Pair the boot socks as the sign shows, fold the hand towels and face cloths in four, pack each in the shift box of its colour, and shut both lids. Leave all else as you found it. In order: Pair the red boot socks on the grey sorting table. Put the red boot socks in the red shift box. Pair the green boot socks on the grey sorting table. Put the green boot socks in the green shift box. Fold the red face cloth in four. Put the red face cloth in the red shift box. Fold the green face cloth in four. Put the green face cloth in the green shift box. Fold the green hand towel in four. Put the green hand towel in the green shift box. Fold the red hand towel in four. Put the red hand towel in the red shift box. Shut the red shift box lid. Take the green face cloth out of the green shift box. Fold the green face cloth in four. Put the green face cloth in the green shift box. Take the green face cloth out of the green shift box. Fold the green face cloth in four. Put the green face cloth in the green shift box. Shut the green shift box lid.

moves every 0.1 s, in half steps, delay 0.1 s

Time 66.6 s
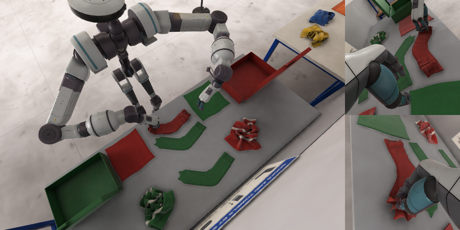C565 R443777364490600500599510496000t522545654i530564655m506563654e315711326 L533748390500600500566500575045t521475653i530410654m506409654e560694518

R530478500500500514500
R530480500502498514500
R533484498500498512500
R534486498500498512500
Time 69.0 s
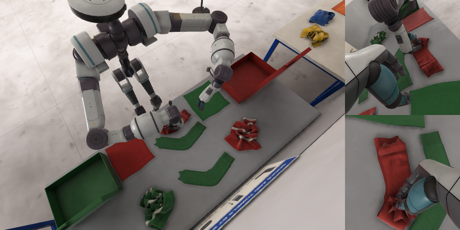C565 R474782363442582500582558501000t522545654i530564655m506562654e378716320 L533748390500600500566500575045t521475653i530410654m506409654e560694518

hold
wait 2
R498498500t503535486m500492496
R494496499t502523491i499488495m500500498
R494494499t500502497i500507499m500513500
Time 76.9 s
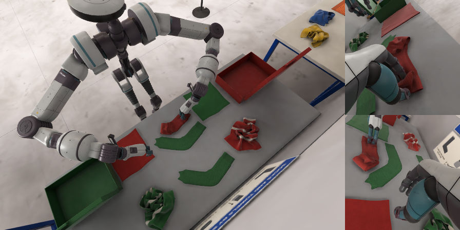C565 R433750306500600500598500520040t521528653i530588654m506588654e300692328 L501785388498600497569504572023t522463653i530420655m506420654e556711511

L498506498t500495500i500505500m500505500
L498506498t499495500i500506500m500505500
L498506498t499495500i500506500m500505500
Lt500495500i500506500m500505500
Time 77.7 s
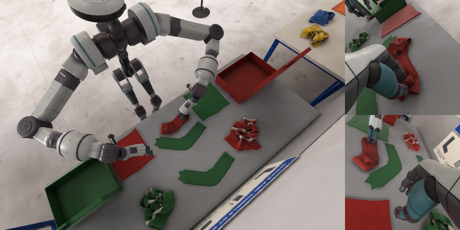C565 R433750306500600500598500520040t521528653i530588654m506588654e300692328 L500785386497600498569504573003t521454654i530431656m506431655e556712509

L500506500t500497499m500506500
Lm500506499
Lt501490497i500507498m500503498
Lt502478493i499514495m500506496
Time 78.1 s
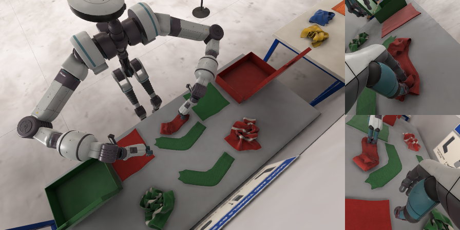C565 R433750306500600500598500520040t521528653i530588654m506588654e300692328 L499785386498600498569503572001t521455654i530431655m506435655e556712509

Lt504467487i499521491m501509494
L502504502t504464485i499523490m501511495
Lm501510495
hold
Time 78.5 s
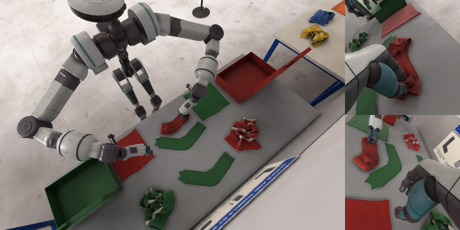C565 R433749306500600500598500520040t521528653i530588654m506588654e300692328 L500785386498600498569503572000t520452654i525432655m505435655e556712509

hold
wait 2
L498496498502502498500
L497486496503504496500
L491476491505506493500
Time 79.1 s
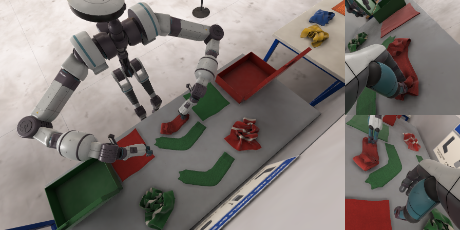C565 R433749306500600500598500520040t521528653i530588654m506588654e300692328 L499784386499600499570502571000t519452654i525432655m505435655e556712508

L487470490507508493500
L483468490507510493500
L483468490507510493500
L481468487507508491500
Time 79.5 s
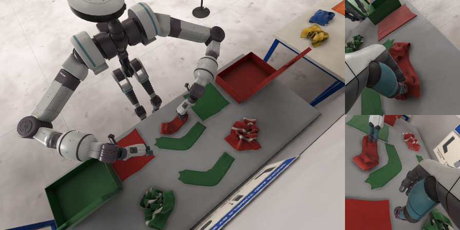C565 R433749306500600500598500520040t521528653i530588654m506588654e300692328 L496777384504600503575495566000t519452654i525432655m505435655e557711501

L480470485507508491500
L476474485507508493500
L476474485507508493500
L476476483507508493500
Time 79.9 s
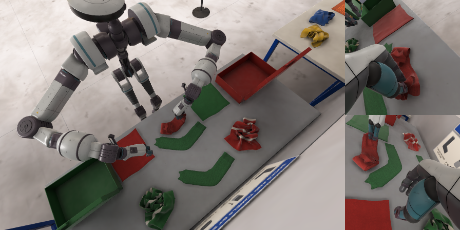C565 R433750306500600500598500520040t521528653i530588654m506588654e300692328 L492771381511599508578487561000t520452654i525432655m505435655e558711491

L474478482507508493500
L472480482507508493500
L470482482505508491500
L470484480505508491500
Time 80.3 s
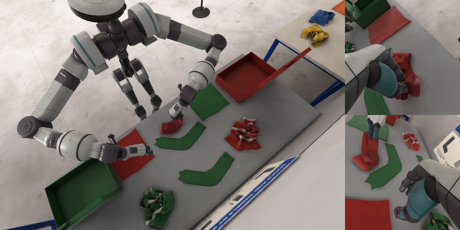C565 R433749306500600500598500520040t521528653i530588654m506588654e300692328 L486767377517598511580480556000t520452654i525432655m505435655e557711479

L470486482505508493500e496492441
L472490482505508493500e495492445
L476492485505508493500
L481494487
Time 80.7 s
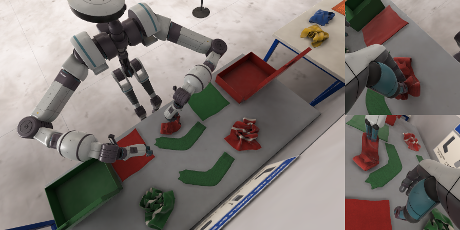C565 R433749306500600500598500520040t521528653i530588654m506588654e300692328 L481764374524596514582473550000t520452654i525432655m505435655e556710468

L487498492502502498500
L492498497
hold
L500500500
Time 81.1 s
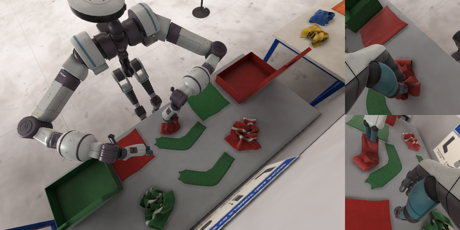C565 R433749306500600500598500520040t521528653i530588654m506588654e300692328 L479764373524596514582472549000t520452654i525432655m505435655e555710465

hold
hold
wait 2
L495500495501504496500
L485498490503506494500
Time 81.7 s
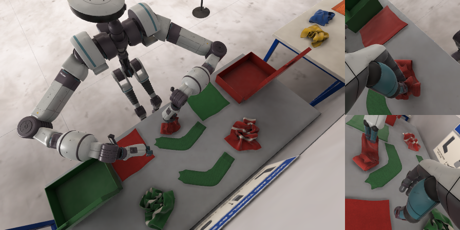C565 R433749306500600500598500520040t521528653i530588654m506588654e300692328 L479764373525596514583471549000t520452654i525432655m505435655e555710464

L476498485503506494500
L472500482505508493500
L470500482505508491500
L468500480503508490500
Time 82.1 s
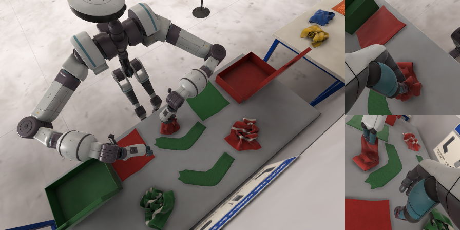C565 R433750306500600500598500520040t521528653i530588654m506588654e300692328 L473764369531594516583465542000t520452654i525432655m505435655e551710454

L470504482503508490500
L472510484505508491500
L472514482503508492500
L472516482503510492500
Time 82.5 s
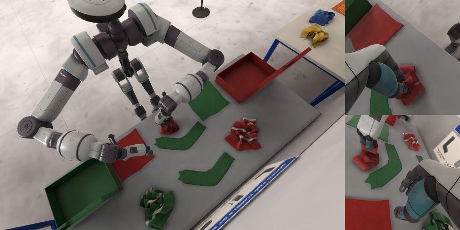C565 R433749306500600500598500520040t521528653i530588654m506588654e300692328 L468765366538591517583459537000t520452654i525432655m505435654e547711443

L474518484503510490500
L476520487503508490500
L478522487503508490500
L477524489503510490500
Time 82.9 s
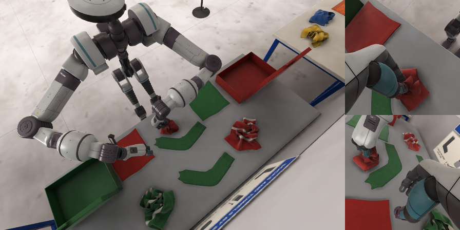C565 R433749306500600500598500520040t521528653i530588654m506588654e300692328 L463769362545588516583452530000t520452654i525432655m505435654e541712434

L479526489503510490500m501510495
L481528489503510490500
L481524491501510490500e478498469
L485522494501510492500
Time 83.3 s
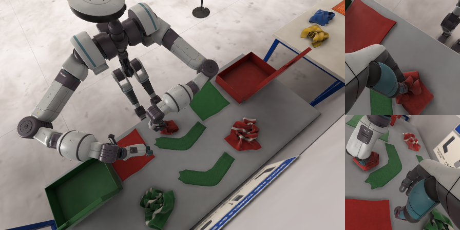C565 R433750306500600500598500520040t521528653i530588654m506588654e300692328 L459775360552584515581446523000t520452654i525432655m505436654e536713427

L490516497501508494500
L494514499
L496506497500502498500
hold
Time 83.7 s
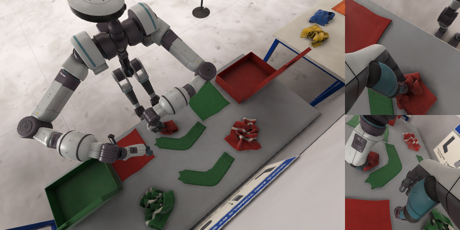C565 R433750306500600500598500520040t521528653i530588654m506588654e300692328 L457778359556582513580443519000t520452654i525432655m505436654e534713424

hold
hold
hold
L496500499
L494502499
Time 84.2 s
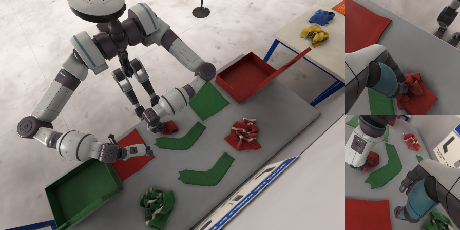C565 R433749306500600500598500520040t521528653i530588654m506588654e300692328 L457778359556582513580442519000t520452654i525432655m505436654e534713424

L492502499
L492502499500502502500
L494502497
L496502497
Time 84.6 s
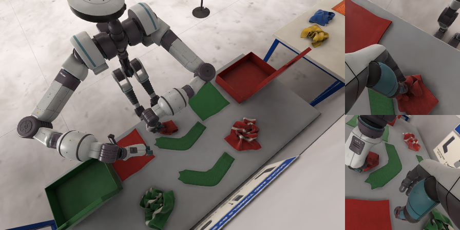C565 R433750306500600500598500520040t521528653i530588654m506588654e300692328 L455779359556582512580443518000t520452654i525432655m505436654e533714423

L496502499
hold
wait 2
L502498500t505470487i504521491m502507496
L504496501t503488494i504508496m501496498
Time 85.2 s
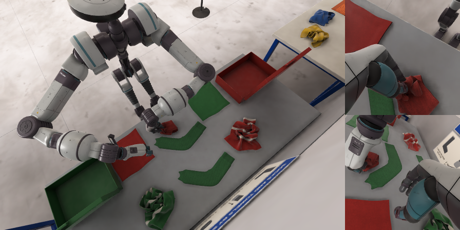C565 R433749306500600500598500520040t521528653i530588654m506588654e300692328 L455779359556582512580443518000t520452654i525432655m505436654e533714423

L506494501t501509499i503490500m501487500
L506496501t500517500i501485500m500487500
L508496501t500519501i501483500m500482501
L508496501i501489500m500489501
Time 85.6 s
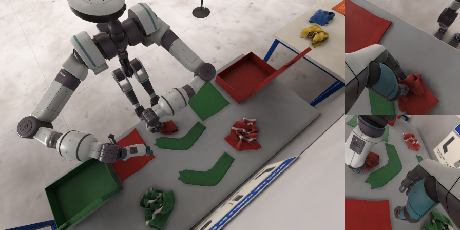C565 R433750306500600500598500520040t521528653i530588654m506588654e300692328 L456778359556582512580443518025t522465653i530419655m506421654e534713424

L506496501t500504500i500497500m500494501
L506496503
L506494503m500501500
L506494501t500499500
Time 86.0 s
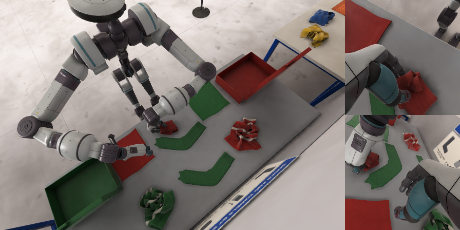C565 R433750306500600500598500520040t521528653i530588654m506588654e300692328 L458777359556582512580443518034t522469653i530415655m506415655e535712425

L500490500
L494484499
L488476496
L486472496
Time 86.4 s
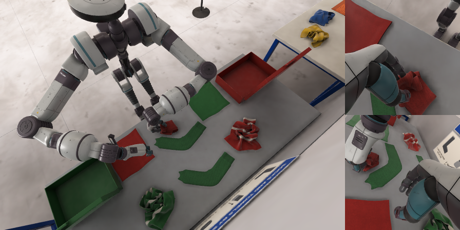C565 R433750306500600500598500520040t521528653i530588654m506588654e300692328 L457774359556582512580443518033t522469653i530416655m506416655e535711424

L486466498
L486464498
L490476499
hold
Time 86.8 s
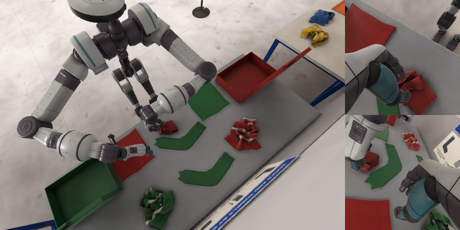C565 R433749306500600500598500520040t521528653i530588654m506588654e300692328 L454767358556582512580443518033t522469653i530416655m506416655e534709421

hold
hold
hold
R506500501500502500500 L511484495499496506500
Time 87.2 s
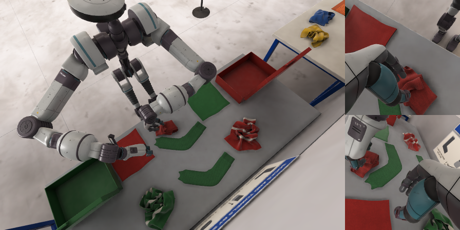C565 R433750306500600500598500520040t521528653i530588654m506588654e300692328 L454767358556582512580443518033t522469653i530416655m506416655e534709421

R512500502 L521466491496492512500
R518500502500504500500 L536452487494486517500e535482537
R522500503500506500500 L546446488493484521500
R525500507500506500500 L556450487493482525500
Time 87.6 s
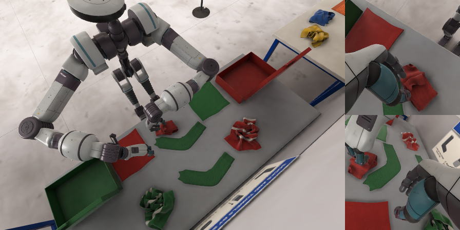C565 R436749307500600500599500517040t521528653i530588654m506588654e302693327 L460758356545589513584453527033t522468653i530416655m506416655e540706428

R525500507500506500500 L560462490493480523500
R523502507500508500500 L570474493491478519500
R525500509500508500500 L575478494490478515500
R525500511500506500500 L579484498492478513500
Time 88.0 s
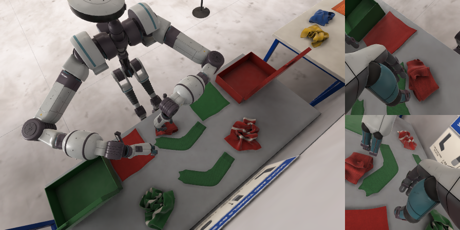C565 R442750309500600500599500512040t521528653i530588654m506588654e306694325 L474751354529595513585469543033t522468653i530416655m506416655e549706443

R523498509500504500500 L580486503492480511500
R521498509500504498500 L582490505492480511500
R521498511498506498500 L580490506493482509500e527492570
R519498511500506500500 L579492510493482509500e523490568
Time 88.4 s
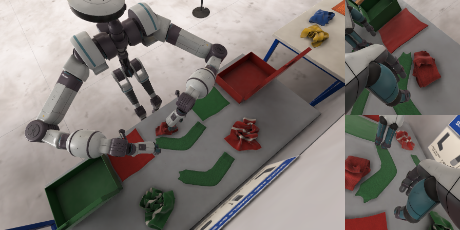C565 R447749311500600500600500508040t521528653i530588654m506588654e309696324 L491748355519598511579478557033t522468653i530416655m506416655e555706458

R517496510500504500500 L579492510493484509500
R517498508500504500500 L579496512495484509500
R517498508500504500500 L577496514495484509500
R515498508500504500500e511496493 L571498513495486507500
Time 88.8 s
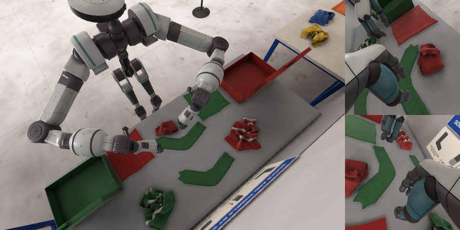C565 R451749313500600501600500504040t521528653i530588654m506588654e312697323 L509747358510599508572487568033t522468653i530416655m506416655e558705472

R511498508 L561500512495490505500
R507498507500502500500 L545500508496492503500
R505500505500502500500 L531500506498494502500
L516500504
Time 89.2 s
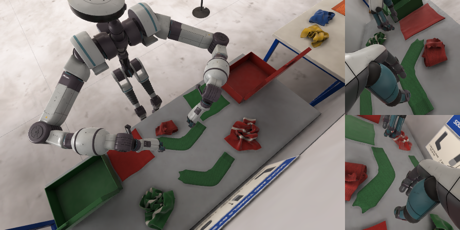C565 R452748314500600500600500503040t521528653i530588654m506588654e313696322 L518747359507600506569491572033t522468653i530416655m506416655e559705480

L504500501
L498500500500500500500
hold
L500500500
hold
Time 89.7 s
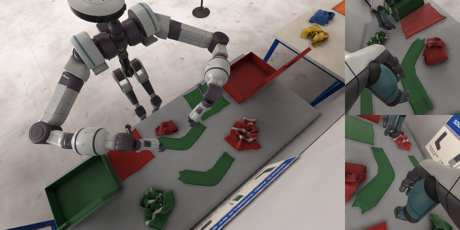C565 R452748314500600500600500503040t521528653i530588654m506588654e313696322 L518747360506600506569491572033t522468653i530416655m506416655e559705481

L494500499500502500500t500503500i500497500m500497500
L482502500500504502500t500507500i500494500m500493500
L468504500500506502500t500510500i500490500m500490500
L456508498498508502500t500511500i500489500m500489500e497504490
L450510499498510502500t500510500i500490500m500490500
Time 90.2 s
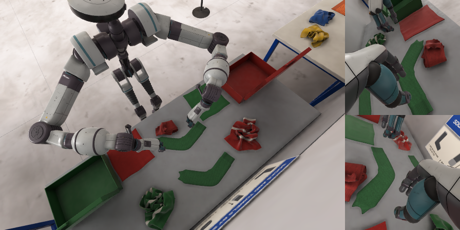C565 R452748314500600500600500503040t521528653i530588654m506588654e313696322 L513748359506600506571492570048t522476653i530408655m506408655e559706479

L449512501498512502500
L449514501497512504500
L452516500499510504500
L451520502499510504500
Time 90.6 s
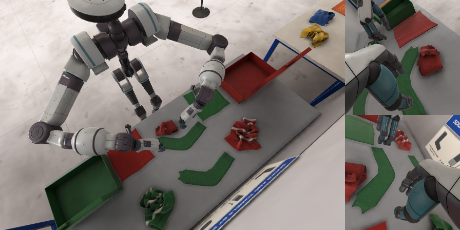C565 R452748314500600500600500503040t521528653i530588654m506588654e313696322 L502750359504600503577494564064t521484653i530400655m506400655e557709476

L451522504497512504500
L453522504497512504500
L453522504497512504500
L455526504497512504500
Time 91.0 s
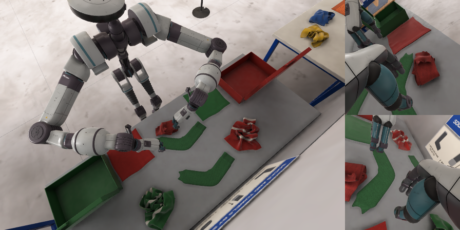C565 R452748314500600500600500503040t521528653i530588654m506588654e313696322 L492755360502600502582497557064t521484653i530400655m506400655e555713473

L455526504498512502500
L455528504498512502500
L455530506499512504500
L459532507499512504500e491516491
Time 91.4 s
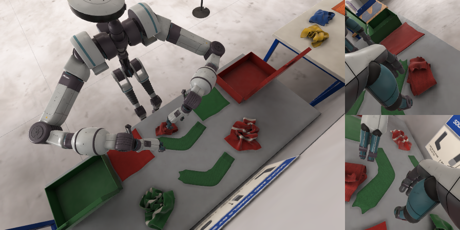C565 R452748314500600500600500503040t521528653i530588654m506588654e313696322 L482761361501600500587499550064t521484653i530400655m506400655e553718471

L461530507498510502500
L463534507498510502500
L464538509500510502500
L473542507500510502500
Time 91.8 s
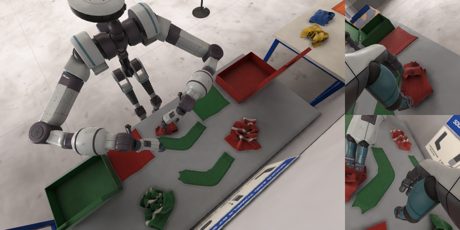C565 R452748314500600500600500503040t521528653i530588654m506588654e313696322 L473768362499600499591501542064t521484653i530400655m506400655e550722469

L481546504500508502500
L488548502500506502500
L492544501500504500500
L496534499
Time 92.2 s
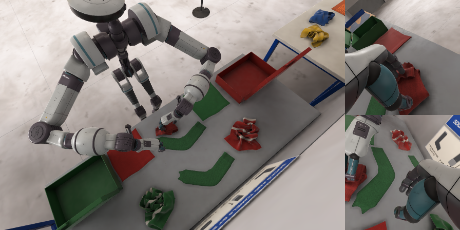C565 R452748314500600500600500503040t521528653i530588654m506588654e313696322 L469778363498600499593502537064t521484653i530400655m506400655e548727468

L498526500
L500516500
L500508500500502500500
hold
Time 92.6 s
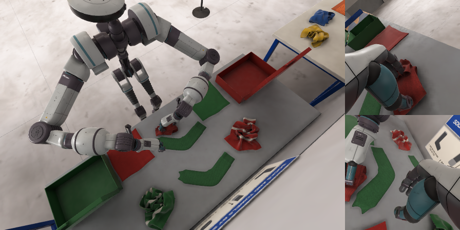C565 R452748314500600500600500503040t521528653i530588654m506588654e313696322 L469782363498600499593502537064t521484653i530400655m506400655e547728469

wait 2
Li500499499
hold
L502504500m500499500
hold
L500504500
hold
Li499500501
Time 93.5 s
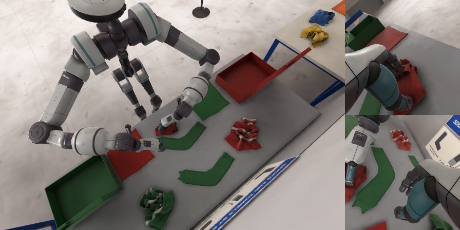C565 R452748314500600500600500503040t521528653i530588654m506588654e313696322 L469782363498600499593503536064t522484653i529400655m506400654e547729469

hold
L502506500
hold
L500504500
Li501500500m500499501
Lt499500500
hold
Li500499500
Lt500498500i500502500m500501501
Lt500495500i500505500m500505500
hold
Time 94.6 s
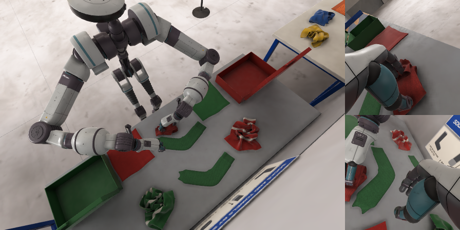C565 R452748314500600500600500503040t521528653i530588654m506588654e313696322 L469782363498600499593503536063t521484653i530401655m506400655e547729469

Lt500495500i500505500m500505500
Lt500496500i500505500m500505500
Lt500496500i500506500m500505500
Lt500496500i500506500m500505500
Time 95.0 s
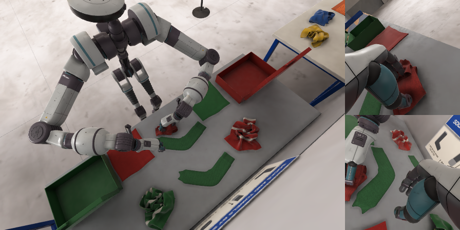C565 R452748314500600500600500503040t521528653i530588654m506588654e313696322 L469782363497600499593503536053t521478653i530406655m506405654e547729469

Lt500496500i500506500m500505500
Lt500496500i500506500m500505500
Lt500496500i500506500m500505500
Lt500495500i500507500m500505500
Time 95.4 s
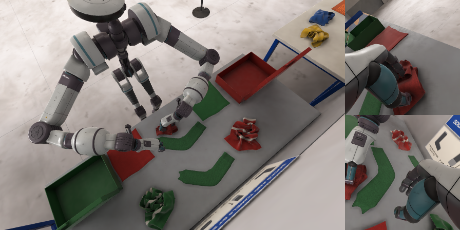C565 R452748314500600500600500503040t521528653i530588654m506588654e313696322 L469782363497600499593503536044t521475654i530411655m506409654e547729469

L504506503t500495500i500507500m500505500
Lt500495499i500508499m500505500
Lt500494499i500508499m500505500
L502504500t500495500i500508499m500505500
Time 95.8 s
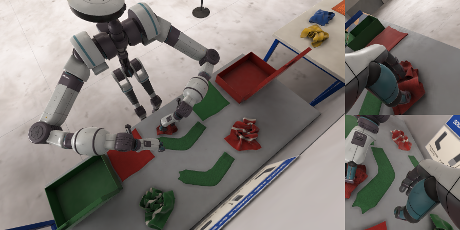C565 R452748314500600500600500503040t521528653i530588654m506588654e313696322 L469782363497600499593503536033t522470653i530418655m506414654e547729469

Lm500505500
L502506500t500496500i500506500m500505500
Lt500494500i500506500m500505500
Li500507500m500506500
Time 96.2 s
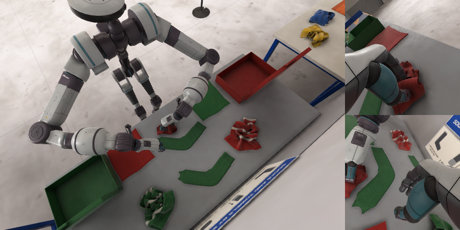C565 R452748314500600500600500503040t521528653i530588654m506588654e313696322 L469782363498600499593503536026t522467654i530423655m506418655e547729469

L504504501t499494500i500508499m500506500
Lt499493500i500503499m500506500
L504506501t499492499m500500499
Lt500496499i500503499m500502499
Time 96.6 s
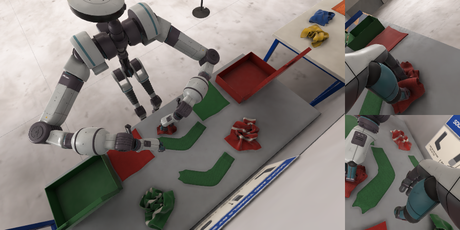C565 R452748314500600500600500503040t521528653i530588654m506588654e313696322 L469782363498600499593503536019t521464654i530426655m505422655e547729469

Lt500492497i499509498m500504498
Lt501487496i499512497m501507499
Lt501483495i499514496m501507498
hold
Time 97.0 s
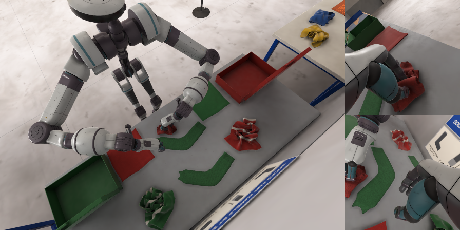C565 R452748314500600500600500503040t521528653i530588654m506588654e313696322 L469782363498600499593502536012t522459653i529429655m506424654e547729469

Li500511496
hold
hold
L502504500
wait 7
L502500500
L504494501
L504486501
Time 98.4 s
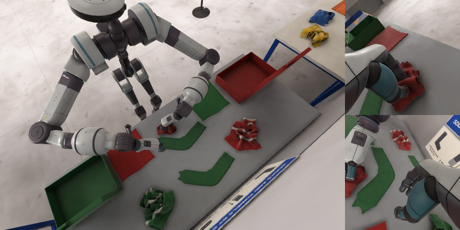C565 R452748314500600500600500503040t521528653i530588654m506588654e313696322 L469781363498600499593502536011t522459653i530429655m506425654e547728469

L502480500
L502478500
L502478500
L502478502500498498500
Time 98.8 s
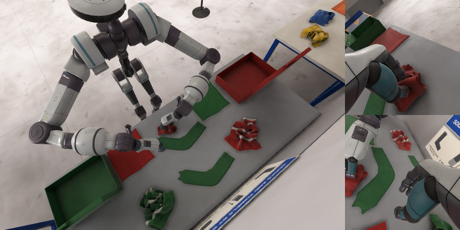C565 R452748314500600500600500503040t521528653i530588654m506588654e313696322 L469777363498600499593502536011t522459653i530430655m506425654e548727468

L500478502
L500480500
L500482500
L502486500
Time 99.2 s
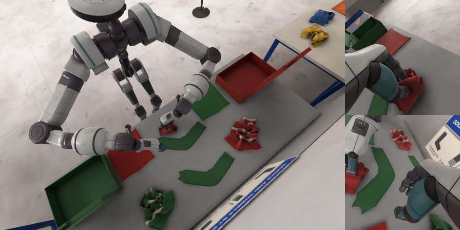C565 R452748314500600500600500503040t521528653i530588654m506588654e313696322 L470773363499600499593501537011t522459653i530430655m506426654e549725468

L502492500
L500496500
hold
hold
